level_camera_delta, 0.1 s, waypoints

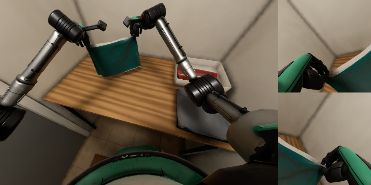R -32 238 589, -17 91 37, -39 -41 82, 0, tips 18 44 122, 21 61 127, 4 56 126, -12 50 122, -27 52 109. L -267 235 484, -17 91 39, 35 42 -84, 0, tips 15 -46 122, 21 -58 126, 5 -55 125, -13 -50 121, -28 -52 109. Base. Head -7 49. Camera 529, -1 80 60, 100 1 0

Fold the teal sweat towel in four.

R500525505498501500500t503533480i498472488m501488494r500500500l500500500 L500525505497500499501t505468480i498525488m501511495l500500500 B500500500 E503501
